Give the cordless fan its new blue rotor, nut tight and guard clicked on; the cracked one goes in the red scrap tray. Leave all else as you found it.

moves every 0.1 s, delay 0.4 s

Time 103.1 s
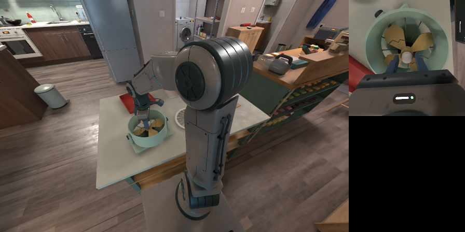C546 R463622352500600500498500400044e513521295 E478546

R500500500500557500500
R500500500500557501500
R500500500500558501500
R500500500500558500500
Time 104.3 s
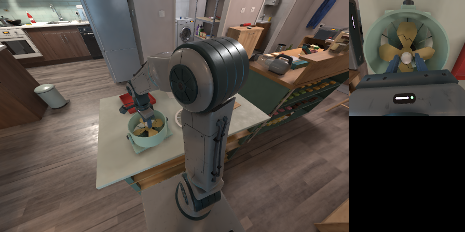C546 R463622352500600500443500582044e511520293 E478546

R500500501500532500500
R500500500501514500500
R501500499501507500500
R500500500500505500500
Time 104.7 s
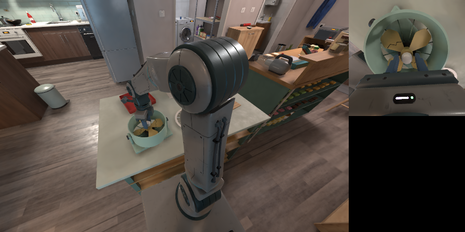C546 R462622352500600500523500597044e511520293 E478546

R500500501500505500500
R500500500500505500500
R501500499500506500500
R500500500500506500500
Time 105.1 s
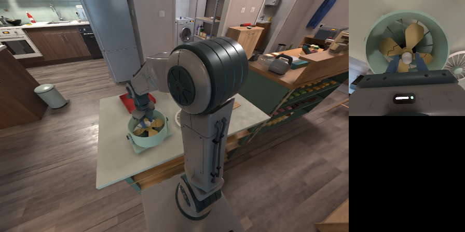C546 R463622352500600501553500585044e511520293 E478546

R500500500500505500500
R500500500500505500500
R500500500500505500500
R500500500500505500500
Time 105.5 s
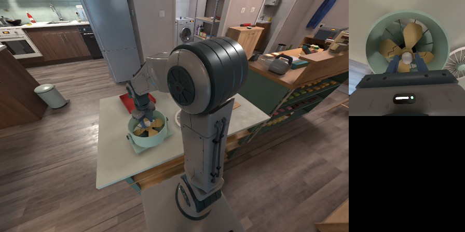C546 R463622352500600500559500580044e511520293 E478546

R500500500500506500500
R500500500500506500500
R500501500500505500500
R500500499500505500500
